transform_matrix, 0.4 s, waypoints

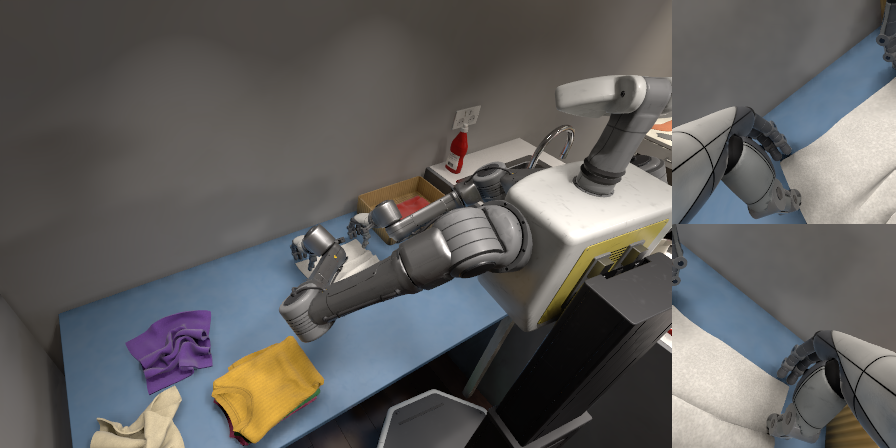R 661 119 48, 0 0 -100, 98 18 0, 48, tips 13 19 134, 25 83 135, 6 83 135, -11 83 131. L 626 339 49, 0 0 -100, -99 -10 0, 47, tips 13 -19 134, 25 -82 135, 7 -82 135, -11 -83 131. Base. Camera -290 688 1081, 68 -33 -66, -40 -92 5
right matrix: -0.182 0.983 0.001 0.661 0.983 0.182 -0.001 0.119 -0.001 0.001 -1.000 0.048; gripper: 0.048; thumb: 0.013 0.019 0.134; index: 0.025 0.083 0.135; middle: 0.006 0.083 0.135; ring: -0.011 0.083 0.131
left matrix: 0.102 -0.995 0.002 0.626 -0.995 -0.102 0.000 0.339 0.001 -0.002 -1.000 0.049; gripper: 0.047; thumb: 0.013 -0.019 0.134; index: 0.025 -0.082 0.135; middle: 0.007 -0.082 0.135; ring: -0.011 -0.083 0.131
base: 0.000 0.000 0.000

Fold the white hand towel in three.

right matrix: -0.155 0.987 0.035 0.666 0.988 0.155 0.006 0.119 0.001 0.035 -0.999 0.019; thumb: 0.014 0.018 0.134
left matrix: 0.102 -0.994 0.032 0.633 -0.995 -0.102 -0.001 0.341 0.004 -0.032 -0.999 0.021; gripper: 0.048
